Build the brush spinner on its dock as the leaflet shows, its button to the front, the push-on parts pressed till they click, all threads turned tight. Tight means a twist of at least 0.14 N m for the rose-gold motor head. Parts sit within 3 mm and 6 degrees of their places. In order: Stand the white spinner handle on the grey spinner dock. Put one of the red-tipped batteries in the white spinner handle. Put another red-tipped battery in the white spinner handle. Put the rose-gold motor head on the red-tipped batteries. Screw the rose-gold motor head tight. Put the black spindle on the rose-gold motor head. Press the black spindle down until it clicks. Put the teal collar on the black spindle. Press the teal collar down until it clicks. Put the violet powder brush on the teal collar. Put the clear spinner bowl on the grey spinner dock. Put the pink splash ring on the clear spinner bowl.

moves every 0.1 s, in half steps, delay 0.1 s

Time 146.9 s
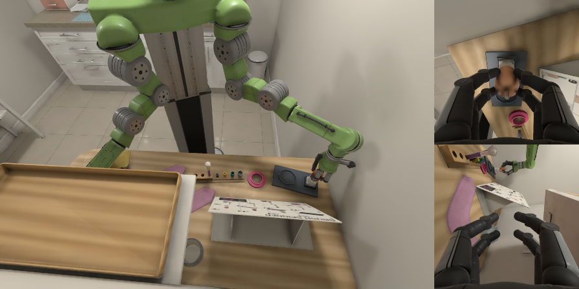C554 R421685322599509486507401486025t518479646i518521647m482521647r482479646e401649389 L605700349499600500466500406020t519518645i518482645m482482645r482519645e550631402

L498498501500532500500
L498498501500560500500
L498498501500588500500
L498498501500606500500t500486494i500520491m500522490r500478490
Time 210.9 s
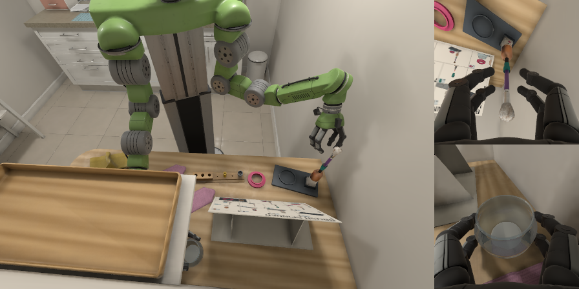C554 R465719274583545467463500407090t518446647i518552647m482545647r482451647e415653363 L602663360510590458598499521042t518529646i518471647m482471647r482529647e539645423

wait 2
Rt500511500i500481499m500483498r500519499
Rt500509500i500484499m500486499r500516499
R500496503t500506500i500487500m500490499r500512500
R497490502t500505501i500489501m500492500r500510500
R492482506t500504501i500491501m500494500r500508500e498506514
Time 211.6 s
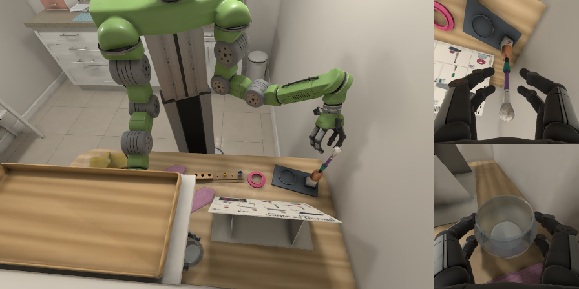C554 R465719274583545467463500407091t518445647i518552647m482546647r482451647e415653363 L602663360510590458598499521042t518529646i518471647m482471647r482529647e539645423

R484472509t500503500i500492500m500495500r500508500e495512524
R479468525499498498500t500506500i500488500m500491499r500511500e494518536
R479462542499496496500t500509501i500483500m500486499r500516500
R487466571503490493500t500510501i500483500r500517500
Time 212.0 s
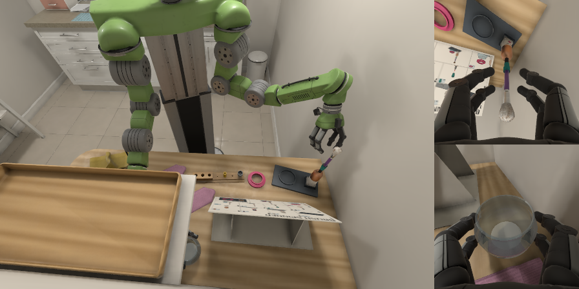C554 R462714277583545467463500407092t519444647i518552647m482546647r482451647e414655368 L602663360510590458598499521042t518529646i518471647m482471647r482529647e539645422

R499464597502484489500t500509501i500484500m500487500r500516500
R511468618503478483500i500486500m500488499r500514499
R521470628505472479500t499508501m500489500r500514500
R531472631505468476500r500513500
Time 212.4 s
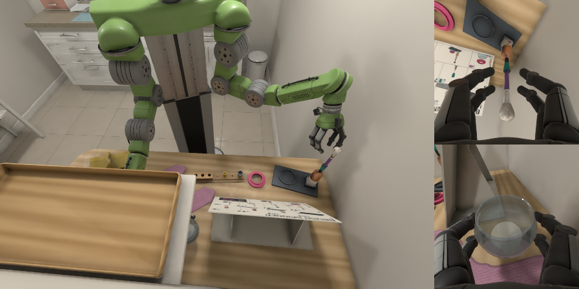C554 R461707295589540476472503404091t519445647i518552647m482545647r482451647e413655383 L602663360510590458598499521042t518529646i518471647m482471647r482529647e539645422

R539476629506464471500t499507501i500487501m500490500
R553480625505462469500t500507500
R566484618506462471500t500508500i500486500m500489499
R582486606505464476500t500510500i500483500m500486499r500516499
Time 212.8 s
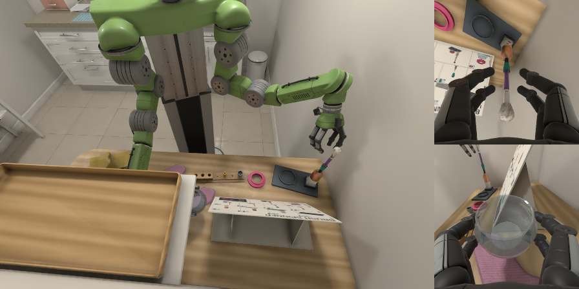C554 R470701323597524499497510401091t518445647i518552647m482546647r482451647e415654393 L602663361510590458598499521042t518529646i518471647m482471647r482529647e539645422

R598488594505466479500i501482500m501485499r501517499
R612492579503472488500t500509501i501484500m501487499r501516499
R622496562502478496500t500508501i501486500m501488499r501514500
R628498548500484503500t500507501i501487500m501490500r501512500
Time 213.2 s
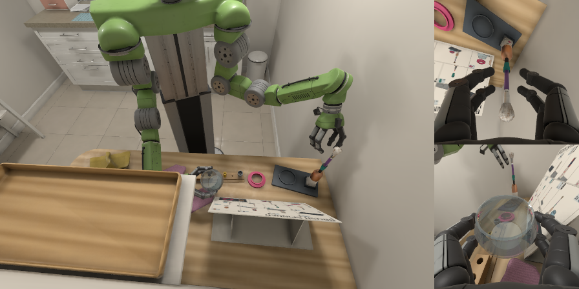C554 R489698343597511522521512403091t519445647i518552647m482546647r482451647e418655396 L602663360510590458598499521042t518529646i518471647m482471647r482529647e539645422

R635500536497492510500i501488500m501490500r501512500
R639502528493498515500i501487500m501490500r501512500
R638502524491504519500i501485500m501489499r501514499
R638502521491510521500t499508500i501484500m501487499r501515499
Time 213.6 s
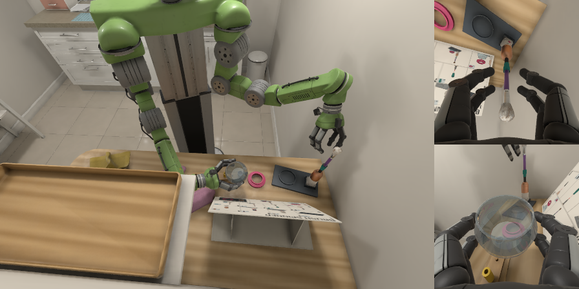C554 R517699351594517529527512405091t519445647i518552647m482546647r482451647e424656395 L602663360510590458598499521042t518529646i518471647m482471647r482529647e539645422

R639504518489514523500t499509500i501484500m501487499r501515499
R641506514486514522500i501485500m501488499r501514500
R640506512485516521500t500507501i501486500m501489500r501513500
R634508511487516517500t500506501i501488500m501490500r501512500
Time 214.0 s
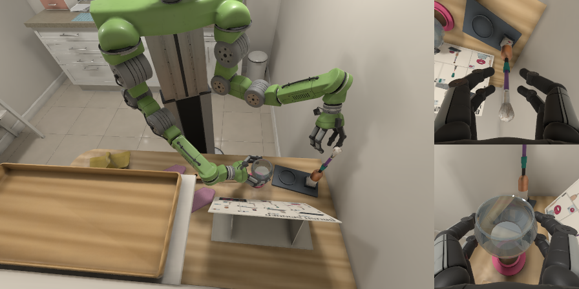C554 R547701355592534521519508402091t518445647i518552647m482546647r482451647e435655392 L602663361510590458598499521042t518529646i518471647m482471647r482529647e539645422

R623512510488514514500i501489500m501491500r501511500
R602516508490510510500i501487500m501491499r501512500
R572518507492506506500t499508500i501485500m501488499r501514499
R539518506495504504500t499509500i501484500m501488499r501515499
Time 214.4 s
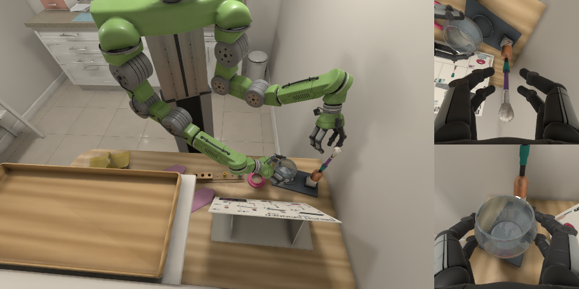C554 R573704356589544510510502400091t518445647i518552647m482546647r482451647e453651388 L603664360510590458598499521042t518529646i518471647m482471647r482529647e539645422

R514516502i501485500m501488499r501514499
R501510502t500507501i501487500m501489500r501513500
Rt500506501i501488500m501491500r501511500
Rt500505501i501490500m501492500r501510500
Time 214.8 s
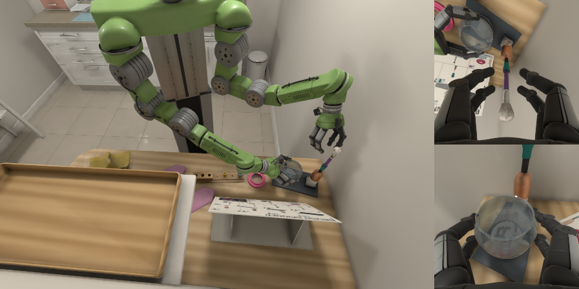C554 R578708357589545507508500400091t518445647i518552647m482546647r482451646e458651387 L602663361510590458598499521042t518529646i518471647m482471647r482529647e539645422

Ri501490500m501492499r501510500
Rt500507500i501487500m501491499r501512500
Rt500508500i501486500m501489499r501513500
Ri501486501m501489500r501513500
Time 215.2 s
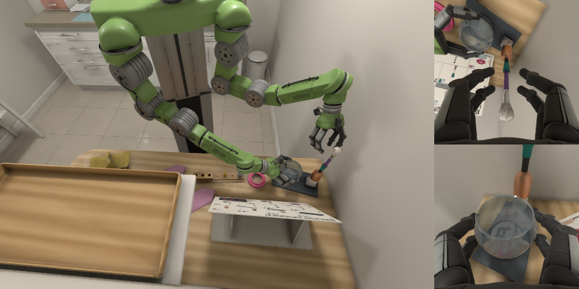C554 R578708357589545507508500400091t518445647i518552647m482546646r482451647e459651387 L602663361510590458598499521042t518529646i518471647m482471647r482529647e539645422

Rt499507501i501488501m501490500r501512500
Rt499506501i501489500m501492500r501510500
R497496500i501490500m501492500r501510500
Rt500507501i501487500m501490500r501512500
Rt500508501i501486500m501489500r501513500
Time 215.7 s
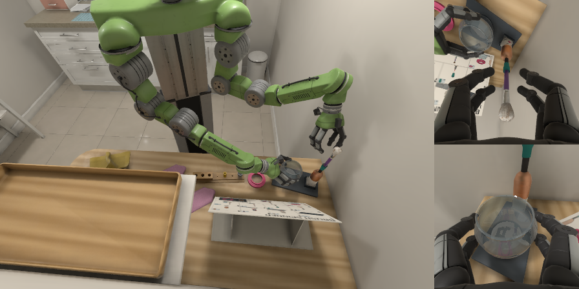C554 R578707357589545507508500400091t518445647i518552647m482546647r482451647e459651387 L602663361510590458598499521042t518529646i518471647m482471647r482529647e539645422

R496498501i501485500m501488499r501513499
Ri501485500m501488499r501514500
Ri501485500m501488499r501514500
Ri501486500m501489499r501513500
Ri501487501m501490500r501513500
Ri501487501m501490500r501512500
Rt499507500i501488500m501491500r501512500
Rt499508500i501486500m501489499r501513500
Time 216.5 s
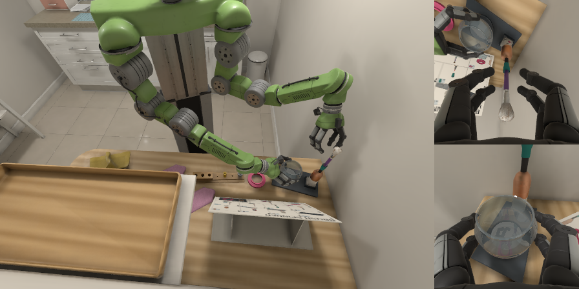C554 R578708357589545507508500400091t518445647i518552647m482546647r482451647e458651387 L602663361510590458598499521042t518529646i518471647m482471647r482529647e539645422

Rt500509500i501484499m501487499r501515499
Ri501484500m501488499r501514500
R498502501t500508501i501487500m501489500r501513500
R500508503t499506501i501489501m501491500r501511500
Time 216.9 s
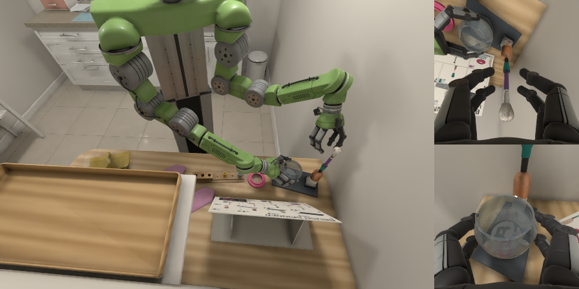C554 R578708357589545507508500400091t518445647i518552647m482545647r482451647e458651387 L602663361510590458598499521042t518529646i518471647m482471647r482529647e539645422

R500510503t499505501i501490501m501493500r501509500
R500508503i501491501m501493500r501509500
R498508504498500501500t500507500i501486500m501490499r501512500
R498508504t500510501i501483500m501486499r501516500
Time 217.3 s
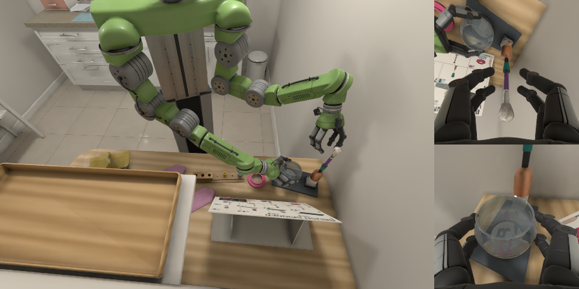C554 R578710357589545507508500400092t518445647i518552647m482546647r482451647e459652386 L602663360510590458598499521042t518529646i518471647m482471647r482529647e539645422

R497510502t500511500i501481499m501484498r501517499
R498510501i501482499m501486499r501516499
R498508501t500509500i501485500m501487499r501515499
R500508503t500508501i501487501m501490500r501513500
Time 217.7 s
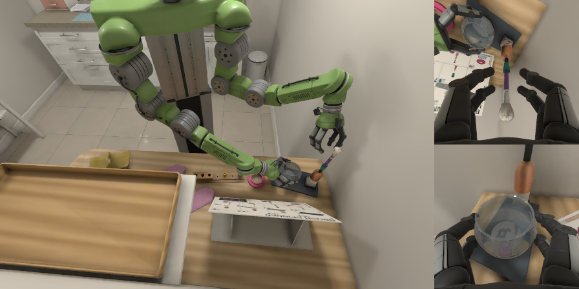C554 R579712357589546507508499400090t518445647i518552647m482545646r482451647e460653386 L602663361510590458598499521042t518529646i518471647m482471647r482529647e539645422

R500508503t499506501i501490501m501492500r501510500
R498508501t499504501i501491500m501494500r501508500
R496508501i501490500m501493500r501509500
R497506500t500507501i501486500m501490500r501512500
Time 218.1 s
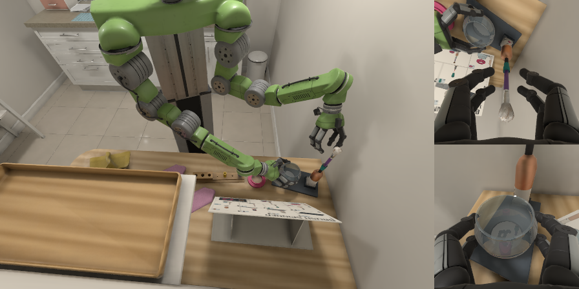C554 R579715357589546507508499400092t518444647i518552647m482546647r482451647e460654386 L602663361510590458598499521042t518529646i518471647m482471647r482529647e539645422

R498506501t500509500i501485500m501488499r501514499
R498506501i501484500m501488499r501515499
Ri501485500m501488499r501514499
Rt500508501i501486500m501489500r501513500
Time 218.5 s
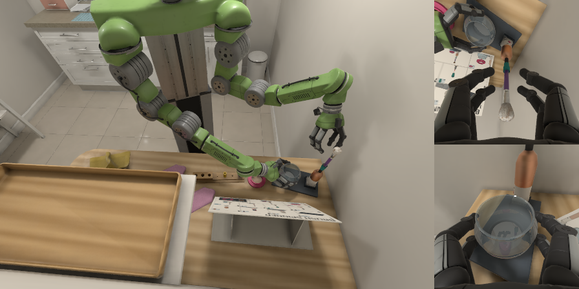C554 R579716357589546507508499400091t518445647i518552647m482545647r482452646e461655386 L602663361510590458598499521042t518529646i518471647m482471647r482529647e539645422

Rt500506501i501489500m501491500r501510500
Rt499505501i501490501m501493500r501509501
Rt499503500i501493500m501495500r501506500 Lt500503500i500497500m500497500r500503500
Rt500501500i500498500m500498500r500502500 Lt500507500i500493500m500493500r500507500
Rt501500500i500501500m500501500r500500499 Lr500507500
Rt500499500i500501500m500501500r500499500
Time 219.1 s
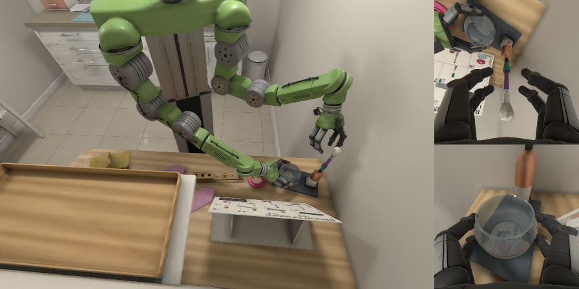C554 R579716357589546507508500400093t519444647i518553647m482546647r482451646e461655386 L602663361510590458598499521050t518534646i518467647m482467647r482533647e539645422

Rt500498500i500501500m500502500r500498500
Rt500498500i500502500m500502500r500497500
Rt500495500i500505500m500507500r500493500
Rt500494499i500509500m500513500r500490500
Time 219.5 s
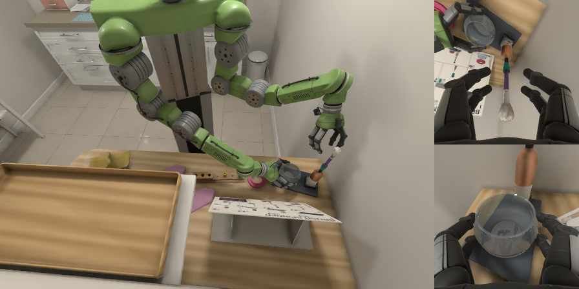C554 R579717357589546507508500400098t519442647i518555647m482548647r482448646e461655386 L602663360510590458598499521055t518536646i518465647m482464647r482536647e539645422

Rt500497499i500506500
Ri500502500
Rt500501500
hold
Rt500501500
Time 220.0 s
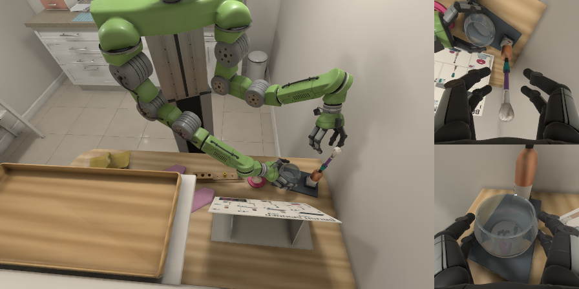C554 R579717357589546507508499400107t519438646i518561647m482560647r482439646e461655386 L602663361510590458598499521055t518536646i518465647m482464647r482536647e539645422

hold
R497494502
R497492502
R497488502
R498476501
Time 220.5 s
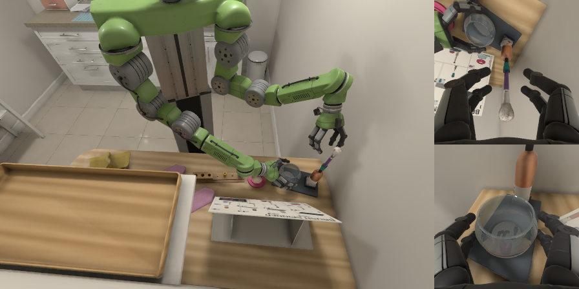C554 R579716357589546507508500400106t519439646i518561647m482561647r482439646e461655386 L602663361510590458598499521055t518536646i518465647m482464647r482536647e539645422

R498460501
R497448500 L497500502
R496438498 L495500504501502502500
R495426489498502497500 L493506510503506500500
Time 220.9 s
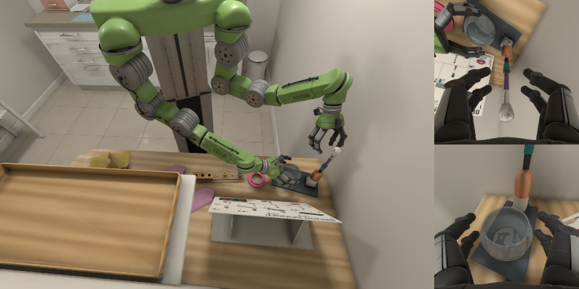C554 R579707357589546507508499400106t519439646i518561647m482561647r482439646e459652387 L602664361510590458598499521055t518536646i518465647m482464647r482536647e539645422

R494412477495502494500 L490514517507512500500
R491402460491502491500 L482528526513520501500
R488394447487504489500 L471538528517526500500
R487390435486506488500 L456548524520528500500
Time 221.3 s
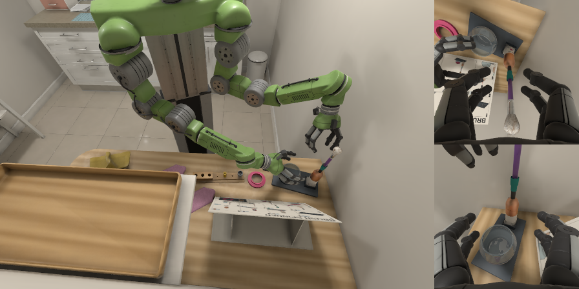C554 R577689351591542503506494400106t519439646i518561647m482561647r482439646e456646387 L600668365505593463600499510055t518536646i518465647m482464647r482536647e538645423

R487386428483506487500 L443554517521528502500
R485386425483508487500 L425558502524528502500
R485388425481508487500 L410560488526526501500
R486390426481508487500 L396562476524524500500
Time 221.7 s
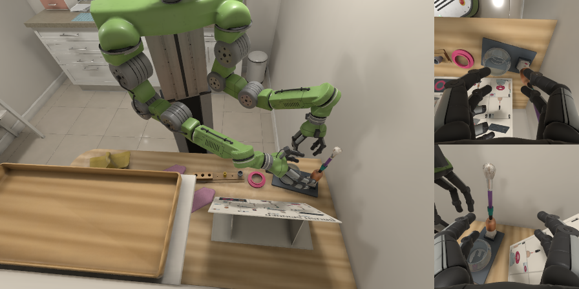C554 R575665335594533494500483401106t519439646i518561647m482561647r482439646e453641384 L586680367498598478599500489055t518536646i518465647m482464647r482536647e532648424

R486394426480510490500 L387562470522522499500
R487394428480510490500 L383564468519520499500
R485398432482510488500 L384564470515518497500
R485404435483510490500 L388566472512516496500
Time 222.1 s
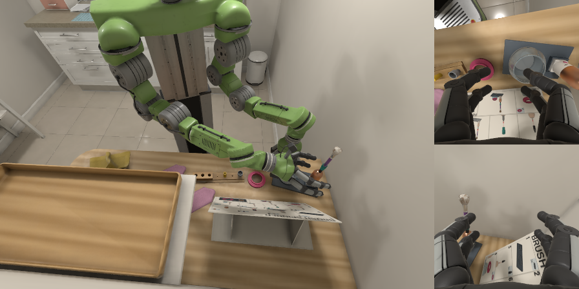C554 R573642319596524484492469405106t519439646i518561647m482561647r482439646e454635379 L563694361497600494597501474055t518536646i518465647m482464647r482536647e523653424

R487412441484510492500 L396568476508516497500
R488428452487508492500 L418562483503512498500
R491448467491506494500 L442552488502508499500
R493470483495504496500 L468536493500506500500
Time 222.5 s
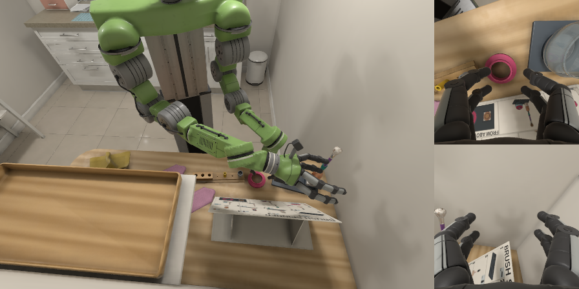C554 R571626307596516476484460409106t519439646i518561647m482561647r482439646e455630374 L544708356500600500594500465055t518536646i518465647m482464647r482536647e516659426

R496484495 L486520498
L496506501
hold
hold
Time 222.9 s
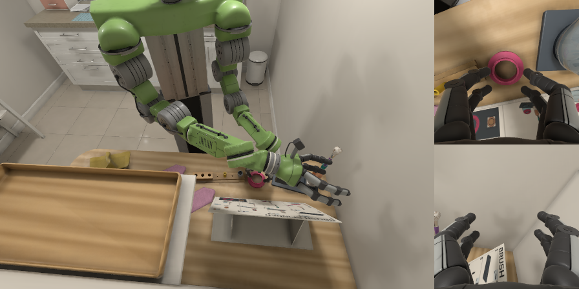C554 R571623305596515475483459410106t519439646i518561647m482561647r482439646e455629373 L541712355500600500593500463055t518536646i518465647m482464647r482536647e515662427

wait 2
L497504502e500492500
L497510502
L496522505502500499500
L496530505
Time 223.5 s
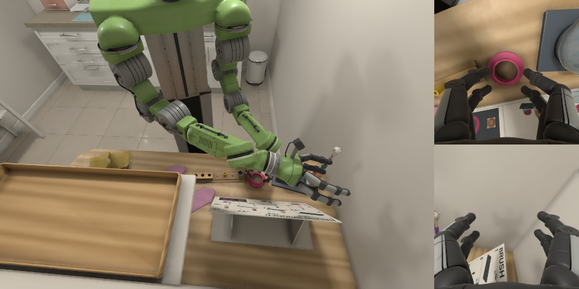C554 R571623305596515475483459410106t519439646i518561647m482561647r482439646e455629373 L541713355500600500593500463055t518536646i518465647m482464647r482536647e515661427

L498532504
L498530501
L497524502
L497516502
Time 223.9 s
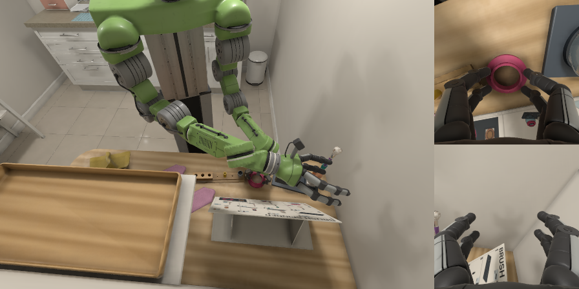C554 R571623305596515475483459410106t519439646i518561647m482561647r482439646e455629373 L541720356500600501593500463055t518536646i518465647m482464647r482536647e515663428

hold
hold
hold
hold
